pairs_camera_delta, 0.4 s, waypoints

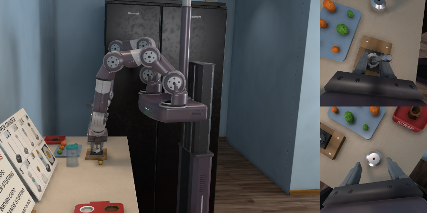R -375 142 1971, -29 95 -13, -74 -14 65, 72. L -324 209 1760, -17 70 69, 97 -1 25, 35. Base. Camera 1456, 4 -98 -18

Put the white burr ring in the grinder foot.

R: position x=+0 y=+0 z=+0 | L: position x=+1 y=+2 z=+0 rotation rx=-0.1 ry=+0.0 rz=+0.0 grip=+11 | base forward=+0 left=+0 turn_left=+0.0
